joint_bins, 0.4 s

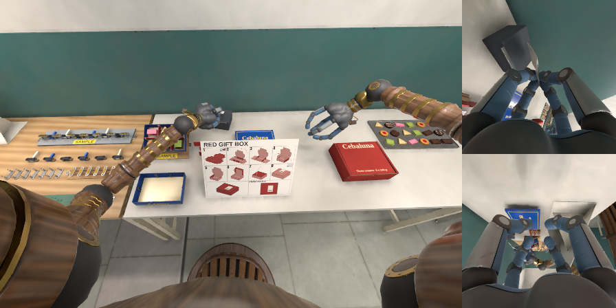R joints 59 86 -105 77 127 -70 -136, 723 -348 1044, -6 59 -81, -78 47 41, 40, tips 0 -30 179, 30 0 179, 0 30 178, -30 0 179. L joints 60 44 -90 104 23 -39 -111, 842 148 1022, 82 -37 -44, 58 52 63, 0, tips 0 11 176, 12 0 178, 0 -9 177, -12 1 176. Torso joints 452. Base. Head 5 55. Camera 108 5 1685, 57 5 -82, 9 -100 0

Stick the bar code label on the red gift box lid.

128 128 128 129 128 128 128 52 128 128 128 128 128 128 128 128 128 128 128 128 112 159 149 144 154 91 142 0 128 129 130 131 128 130 128 125 130 125 128 130 128 128 128 128 128 128
